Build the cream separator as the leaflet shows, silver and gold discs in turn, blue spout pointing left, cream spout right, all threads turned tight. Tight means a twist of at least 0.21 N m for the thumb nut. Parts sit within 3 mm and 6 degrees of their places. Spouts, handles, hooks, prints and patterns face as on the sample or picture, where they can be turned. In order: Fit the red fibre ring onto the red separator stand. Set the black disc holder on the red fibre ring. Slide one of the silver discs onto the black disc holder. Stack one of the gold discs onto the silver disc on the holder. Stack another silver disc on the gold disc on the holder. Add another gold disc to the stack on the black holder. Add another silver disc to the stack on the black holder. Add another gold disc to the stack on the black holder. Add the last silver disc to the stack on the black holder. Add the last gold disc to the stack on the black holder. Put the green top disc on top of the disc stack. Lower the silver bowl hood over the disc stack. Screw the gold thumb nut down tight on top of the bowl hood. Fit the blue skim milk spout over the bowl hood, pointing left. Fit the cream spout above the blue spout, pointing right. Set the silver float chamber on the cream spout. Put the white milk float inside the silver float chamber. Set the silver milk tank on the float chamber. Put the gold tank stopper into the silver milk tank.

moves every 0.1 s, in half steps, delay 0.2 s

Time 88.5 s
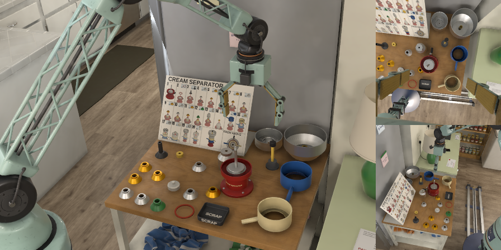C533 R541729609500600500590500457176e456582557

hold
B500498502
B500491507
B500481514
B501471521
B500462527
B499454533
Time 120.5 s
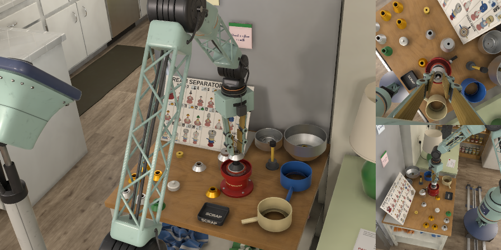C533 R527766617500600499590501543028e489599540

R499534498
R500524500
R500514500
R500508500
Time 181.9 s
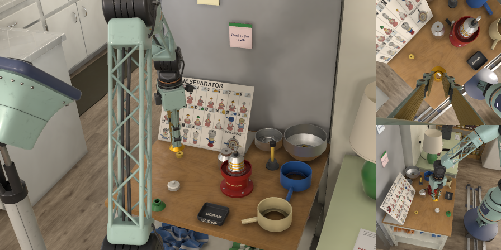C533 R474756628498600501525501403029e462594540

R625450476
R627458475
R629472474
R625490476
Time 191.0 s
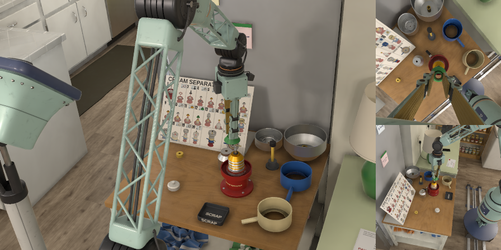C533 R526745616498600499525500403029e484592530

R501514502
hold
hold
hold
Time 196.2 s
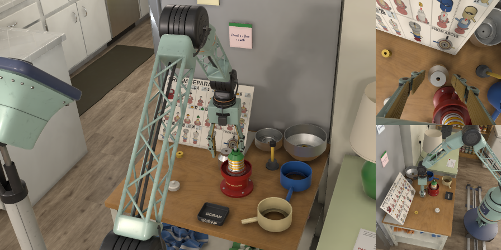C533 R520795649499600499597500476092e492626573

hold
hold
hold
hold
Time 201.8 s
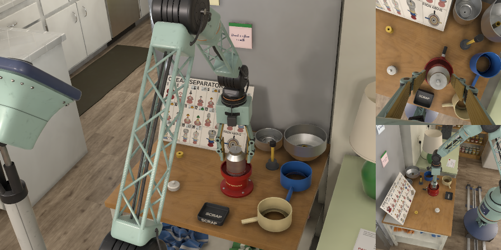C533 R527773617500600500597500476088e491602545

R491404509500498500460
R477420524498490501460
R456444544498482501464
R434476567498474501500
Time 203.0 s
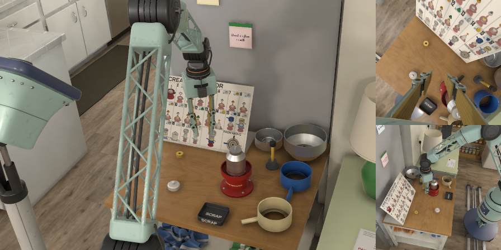C533 R495762648501600498598499521046e474605556

R424578575504470503500
R429584570504470503500
R433590566505472502500
R445588554505478502500
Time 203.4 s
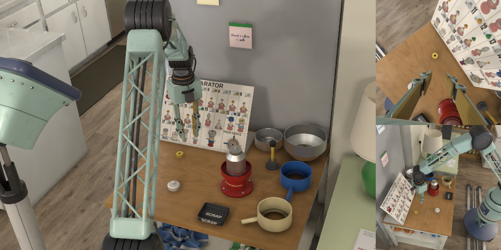C533 R479778666500600498590501543046e466621575

R460580540505484502500
R477564521504490503500
R490546510
R497528504
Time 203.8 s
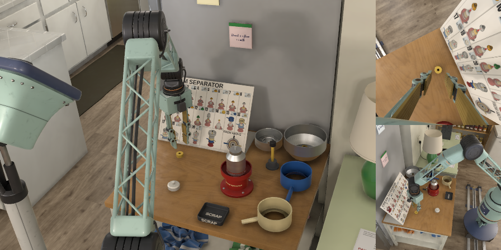C533 R470793674500600498584501554046e462631584

R500514500
R500506500
R500502500
hold
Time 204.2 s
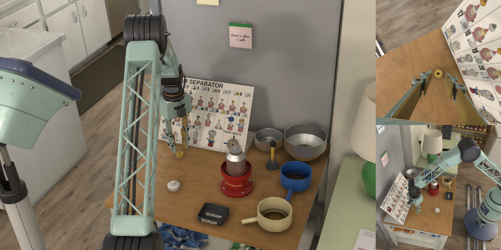C533 R470798675500600499584500555046e462634588

hold
R500506500
R500512500
R498526501
R498536501
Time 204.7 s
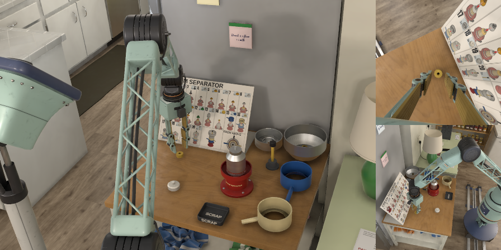C533 R470798675500600500584500555046e462634588

R498536501
R500526500
R500512500
R500506500502500499481
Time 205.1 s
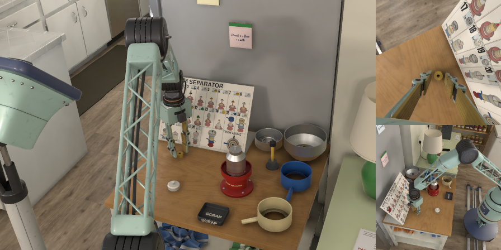C533 R469805675500600500584501555046e462638590

hold
hold
hold
hold
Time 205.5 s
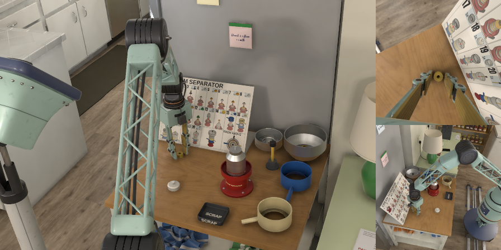C533 R469806675500600500584500555038e462639591

hold
R500500500500500500494
R500492500
R502480499
R506450494500494500500
R515422485498486501500
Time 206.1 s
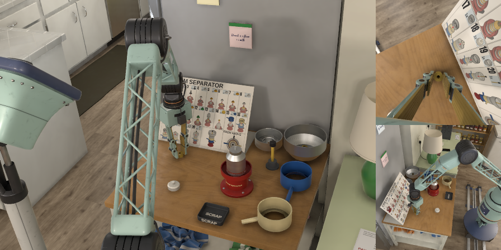C533 R469805675500600500584500555030e462638591

R530400468498472501500
R546396455498460501500
R557398442498450501500
R565404435497444499500
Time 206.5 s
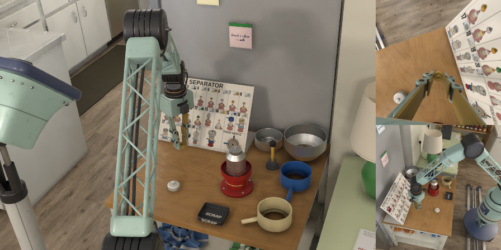C533 R474789670500600501575499566030e463629583

R570414431497440499500
R575420428496436497500
R576426423495434498500
R577430420495432498500
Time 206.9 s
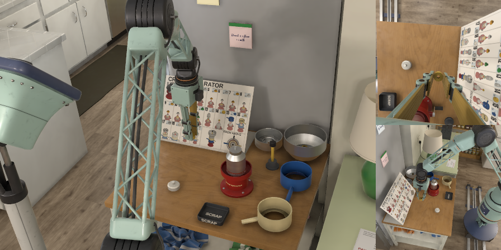C533 R487770657499600502543498590030e469614567

R580436421496432497500
R580440421496430497500
R580448421496430497500
R581456422496430497500
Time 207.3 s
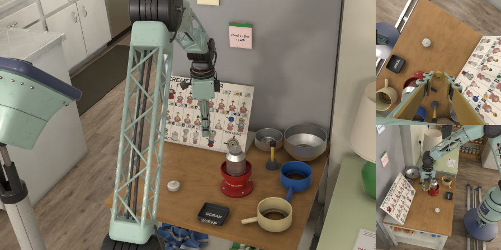C533 R503756641499600502497498600030e475602551

R581468422496430497500
R577478424496434497500
R563500436496444497500
R547520452496458497500
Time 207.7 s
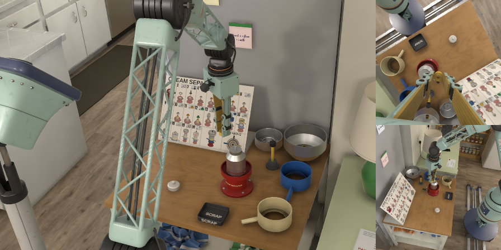C533 R519748625499600502449498586030e481595537

R527532474496476497500
R510530490
R502520499
R500512500
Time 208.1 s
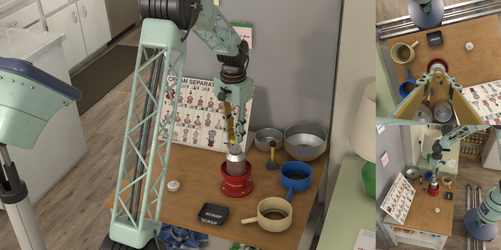C533 R527752617499600501429499570030e486594533

hold
hold
hold
hold
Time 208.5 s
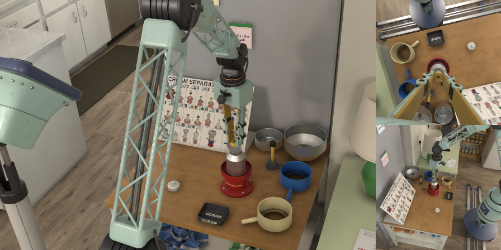C533 R527754617500600500429500571030e486595535

R501504502
R501508502
R501510502
R500508500
R502508499
R502510499
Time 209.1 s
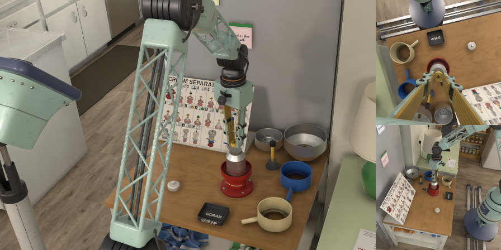C533 R527755617500600500429500571030e487596535

R500510500
R500510500
R500508500
R500510500
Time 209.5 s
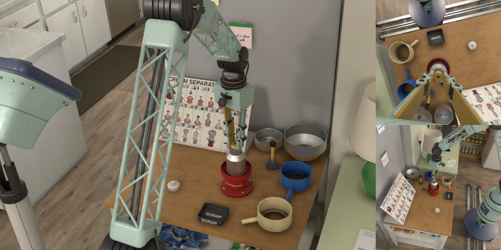C533 R527757617500600500429500571030e487596536

R500510500
R500508500
R500500500
hold
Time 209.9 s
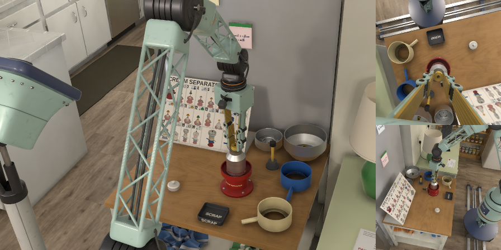C533 R527759617500600500429500571031e488597537

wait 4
R498500501500534500500
R498500501500568500500
R498500501500586500500
R498500501500586500500
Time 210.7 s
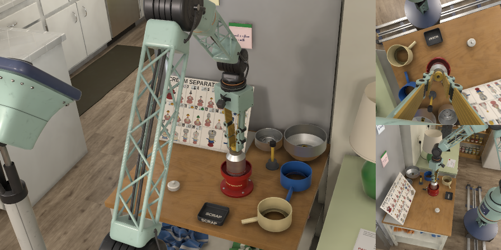C533 R527759617500600500441500580030e488597537

R498500501500588500500
R498500501500588500500
R498500501500588500500
R499500503500586500500
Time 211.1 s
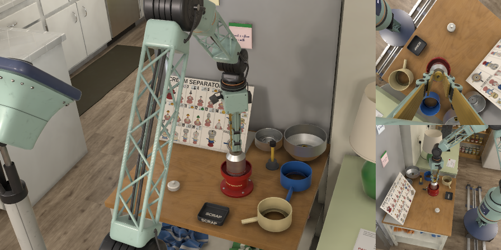C533 R527759617500600500498500600030e488597537

R499500503501586502500
R499500503501588502500
R499500503500588500500
R499500503500588500500
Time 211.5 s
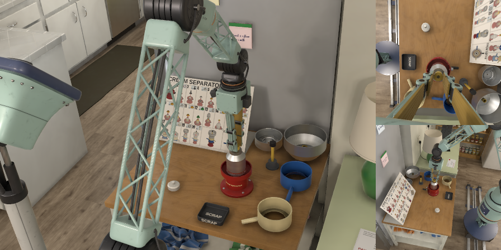C533 R527759617500600500556500583030e488597537

R499500503500586500500
R499500503501586502500
R499500503501588502500
R499500503503588501500
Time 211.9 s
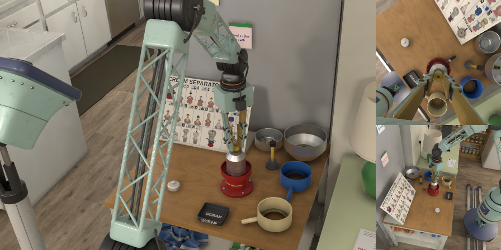C533 R527759617500600499594500535030e488597537

R500500504500588500500
R500500504500586500500
R500500504500586500500
R501500502502588499500
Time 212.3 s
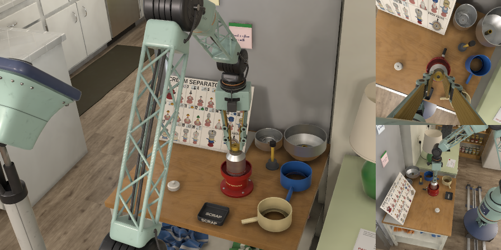C533 R527759617500600499596500473030e488597537

R502500504502588499500
R502500504502588499500
R502500504502588499500
R501500502502588499500
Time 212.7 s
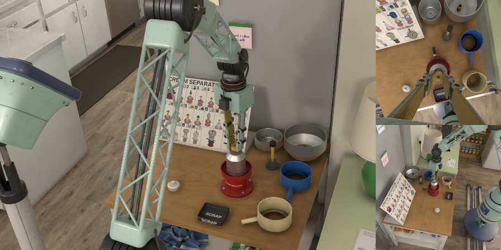C533 R527759617499600499563500422030e488597537

R501500502502586499500
R501500502502586499500
R501500502500586500500
R501500502500588500500
